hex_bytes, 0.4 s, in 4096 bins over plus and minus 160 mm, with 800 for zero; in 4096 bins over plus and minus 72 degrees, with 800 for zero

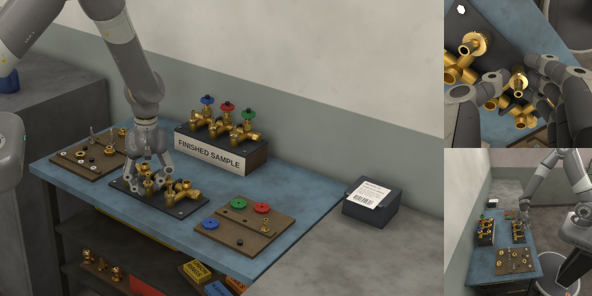R -183 858 1375, 0 100 0, -100 0 -10, 23, tips 0 -23 177, 30 17 178, 0 23 179, -30 16 178. Base. Camera 917, 1 48 88, 100 -2 0

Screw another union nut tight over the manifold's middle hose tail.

8088258047FF7FEBE5F6780093C76680073F7CC8007227BD8007467B7800800800
